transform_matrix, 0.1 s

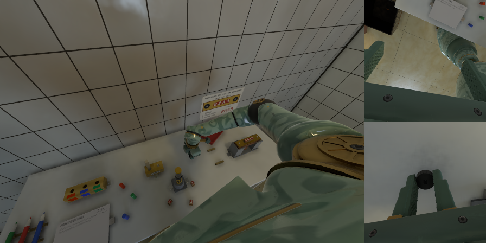R 389 -278 827, 1 0 -100, -99 13 -1, 22. L 341 458 1450, -1 0 -100, 0 -100 0, 110. Base. Head -31 45. Camera 104 -41 1487, 60 -37 -71, -52 -85 0
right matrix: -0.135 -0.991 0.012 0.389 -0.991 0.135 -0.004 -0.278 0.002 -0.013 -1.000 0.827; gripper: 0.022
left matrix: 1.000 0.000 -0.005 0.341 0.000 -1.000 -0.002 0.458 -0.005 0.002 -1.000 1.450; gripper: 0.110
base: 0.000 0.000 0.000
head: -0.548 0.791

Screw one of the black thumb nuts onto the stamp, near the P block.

right matrix: -0.053 -0.999 0.008 0.378 -0.999 0.053 -0.001 -0.331 0.001 -0.008 -1.000 0.851; gripper: 0.000
left matrix: 1.000 0.000 -0.005 0.341 0.000 -1.000 -0.001 0.457 -0.005 0.001 -1.000 1.450
